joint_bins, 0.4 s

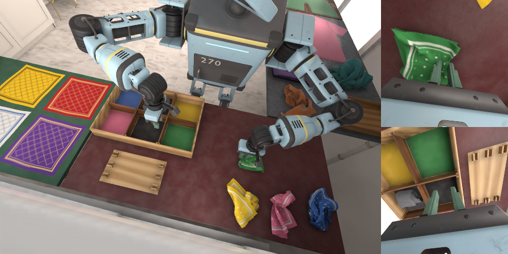R joints 120 49 -101 119 93 -83 -20, 425 -209 168, 0 1 -100, 100 -1 0, 30. L joints 94 48 -98 114 70 -76 -110, 414 212 14, 1 0 -100, 0 -100 0, 16. Torso joints 447. Base. Camera 785 -43 793, -51 -4 -86, -22 97 9

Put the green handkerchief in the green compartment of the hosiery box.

128 128 128 128 128 128 128 70 128 129 128 127 128 127 126 21 128 128 128 128
